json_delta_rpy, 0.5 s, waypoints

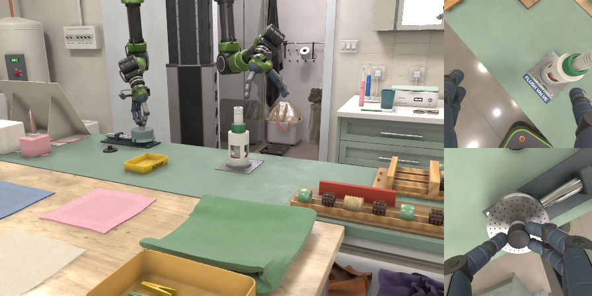R 382 -95 104, -1 0 -100, -66 -75 1, 22, tips 0 -21 145, 12 18 147, -12 18 146. L 486 433 239, 44 24 -87, 47 -88 0, 126, tips 0 75 145, 12 -74 147, -12 -74 147. Base. Camera 1931 544 465, -94 -18 -28, -18 98 -2

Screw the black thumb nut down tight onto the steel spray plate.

{"right": {"position": {"x": -0.7, "y": 1.1, "z": 0.4}, "rotation": {"roll": 0.1, "pitch": -0.3, "yaw": 64.3}, "grip": 0.14, "thumb": {"thumb_x": 0.0, "thumb_y": 3.1, "thumb_z": -1.4}, "index": {"index_x": 0.0, "index_y": -3.5, "index_z": -1.4}, "middle": {"middle_x": 0.0, "middle_y": -2.3, "middle_z": -1.4}}, "left": {"position": {"x": 0.3, "y": 0.5, "z": -0.3}}, "base": {"forward": -0.1, "left": 0.2, "turn_left": 0.0}}
